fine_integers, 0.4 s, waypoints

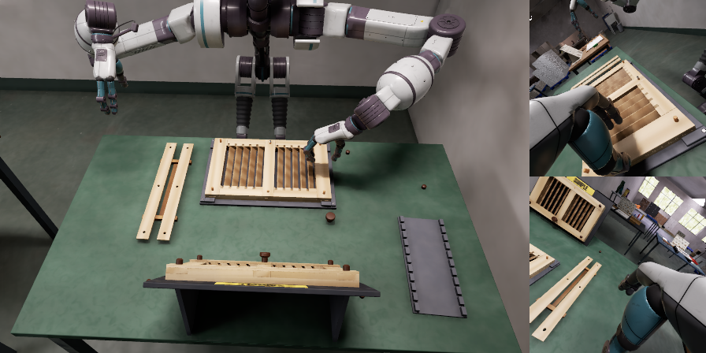R 501 -459 279, 0 0 -100, 100 0 0, 119, tips 21 -14 152, 30 130 154, 6 130 155. L 578 251 94, 2 -2 -100, -1 100 -2, 57, tips 21 -19 154, 34 -96 155, 9 -97 155. Base. Camera 1493 80 1055, -64 -3 -76, -4 100 0
50116,-45904,27950,22189,22175,-20,11900,2134,-1352,15193,2992,12961,15359,578,13028,15450,57838,25130,9358,-208,31213,-387,5661,2118,-1947,15350,3396,-9644,15465,903,-9652,15463,0,0,0

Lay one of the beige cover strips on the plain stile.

50154,-45908,27933,22189,22176,-28,11900,2126,-1344,15195,2996,12954,15362,572,13021,15453,57873,24727,10234,-198,31240,-378,5654,2114,-1962,15351,3395,-9586,15465,898,-9595,15454,1,-4,-2
